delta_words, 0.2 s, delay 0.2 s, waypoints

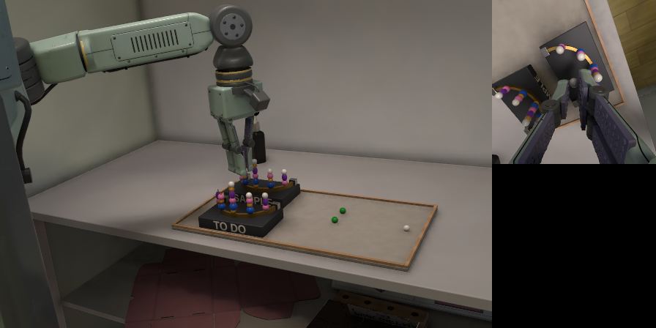R -31 305 922, 1 100 1, -82 1 -57, 10. Base. Camera 431, -3 32 95, 100 8 0

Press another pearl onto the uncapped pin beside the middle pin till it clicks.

R left 46 down 19 away 5 cw 2 close 2 B500500500
